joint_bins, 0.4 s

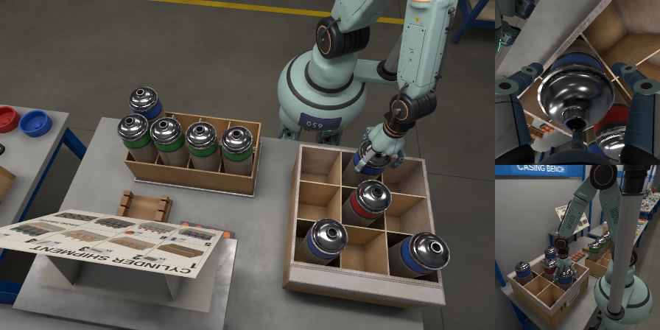R joints -29 13 139 -5 25 16, 278 150 269, 0 -1 -100, 95 31 0, 114, tips 0 -65 147, 56 33 147, -56 33 147. Torso joints 322. Base. Camera 792 -156 1083, -47 -7 -88, -16 99 0

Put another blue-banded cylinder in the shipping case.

128 128 128 128 128 128 182 128 138 128 121 124 128 136 123 128 128 128 128 128
